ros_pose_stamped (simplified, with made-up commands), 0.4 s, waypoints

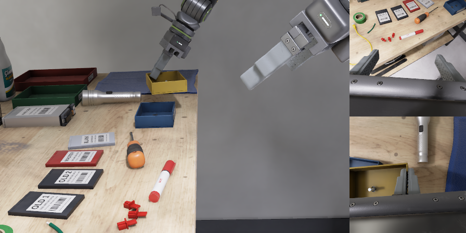R 318 -620 86, 50 -31 -81, -52 -85 0, 2. L 616 -4 229, 14 -75 -65, -98 -18 0, 110. Camera 1096 345 356, -63 -72 -30, -74 67 -5
right_pose: {position: {x: 0.3179, y: -0.6204, z: 0.0860}, orientation: {x: 0.915, y: -0.260, z: 0.299, w: 0.083}}
right_gripper: {position: 0.0019}
left_pose: {position: {x: 0.6160, y: -0.0043, z: 0.2294}, orientation: {x: 0.696, y: -0.582, z: 0.324, w: 0.269}}
left_gripper: {position: 0.1096}

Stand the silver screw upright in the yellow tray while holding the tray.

right_pose: {position: {x: 0.2825, y: -0.6671, z: 0.0620}, orientation: {x: 0.883, y: -0.353, z: 0.287, w: 0.116}}
right_gripper: {position: 0.0000}
left_pose: {position: {x: 0.6159, y: -0.0046, z: 0.2295}, orientation: {x: 0.696, y: -0.582, z: 0.324, w: 0.269}}
